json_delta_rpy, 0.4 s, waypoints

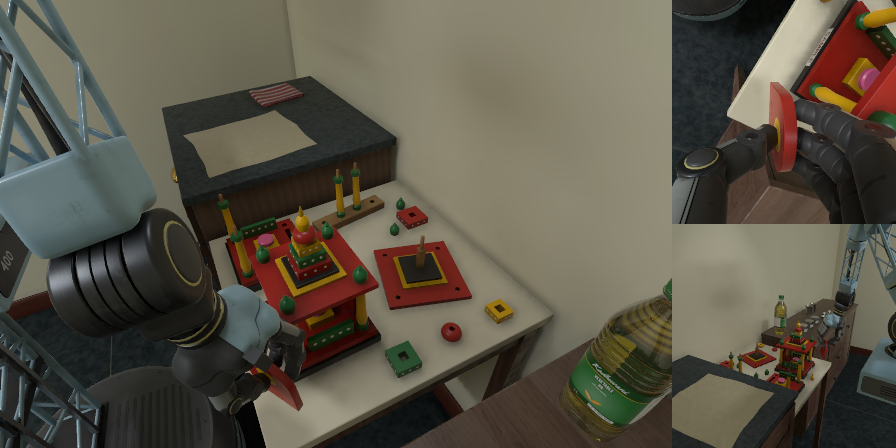R 477 -288 900, 23 16 -96, 78 57 28, 8, tips 0 -17 176, 30 15 178, 0 14 178, -30 14 178. Base. Camera 504 -579 1364, 24 74 -63, 93 -36 -7

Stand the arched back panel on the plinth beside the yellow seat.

{"arm": {"position": {"x": 3.6, "y": 9.3, "z": 90.0}, "rotation": {"roll": 0.0, "pitch": 0.3, "yaw": -8.4}, "grip": 0.00, "thumb": {"thumb_x": 0.0, "thumb_y": 11.1, "thumb_z": -4.4}, "index": {"index_x": 0.0, "index_y": -5.7, "index_z": -1.9}, "middle": {"middle_x": 0.0, "middle_y": -4.8, "middle_z": -1.8}, "ring": {"ring_x": 0.0, "ring_y": -5.7, "ring_z": -1.9}}, "base": {"forward": -0.4, "left": 0.0, "turn_left": 0.0}}
